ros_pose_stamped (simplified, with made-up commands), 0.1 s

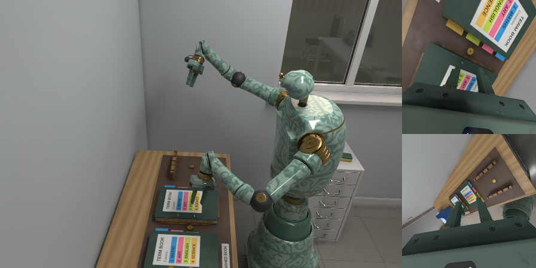R 594 -313 502, 31 48 -82, -45 -69 -57, 34. L 554 237 147, 24 25 -94, 94 20 29, 36. Base. Camera 603 1342 1193, -4 -85 -52, -100 3 3
right_pose: {position: {x: 0.5937, y: -0.3129, z: 0.5016}, orientation: {x: -0.915, y: 0.273, z: -0.082, w: 0.287}}
right_gripper: {position: 0.0338}
left_pose: {position: {x: 0.5541, y: 0.2373, z: 0.1473}, orientation: {x: 0.606, y: 0.775, z: 0.176, w: 0.015}}
left_gripper: {position: 0.0362}
base: {forward: 0.0000, left: 0.0000, turn_left: 0.000}

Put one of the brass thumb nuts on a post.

right_pose: {position: {x: 0.5935, y: -0.3127, z: 0.5017}, orientation: {x: -0.915, y: 0.273, z: -0.082, w: 0.287}}
left_pose: {position: {x: 0.5548, y: 0.2261, z: 0.1448}, orientation: {x: 0.540, y: 0.827, z: 0.153, w: 0.015}}
base: {forward: 0.0001, left: -0.0002, turn_left: 0.000}
